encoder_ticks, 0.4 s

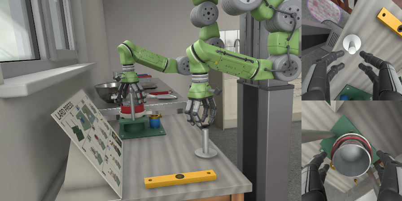R joints -5 -13 63 65 114 155 163, 484 -160 163, 0 0 -100, 72 -69 0, 123, tips 19 -70 147, 18 70 147, -18 69 147, -18 -70 147. L joints -4 -62 49 123 124 143 -22, 229 187 129, 0 0 -100, 87 50 0, 37, tips 18 27 146, 18 -26 147, -18 -27 147, -18 27 147. Torso joints 754. Base. Camera 480 1002 399, -8 -98 -21, -99 10 -7
1989,1901,2765,2792,3342,3816,3899,123,19,-70,147,18,70,147,-18,69,147,-18,-70,147,2001,1345,2605,3449,3456,3674,1796,37,18,27,146,18,-26,147,-18,-27,147,-18,27,147,754,0,0,2048

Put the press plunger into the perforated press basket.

1989,1900,2766,2792,3342,3816,3898,123,18,-69,147,18,70,147,-18,69,147,-18,-70,147,2002,1398,2511,3447,3519,3589,1858,27,18,22,146,18,-21,147,-18,-21,147,-18,21,147,754,0,0,2048
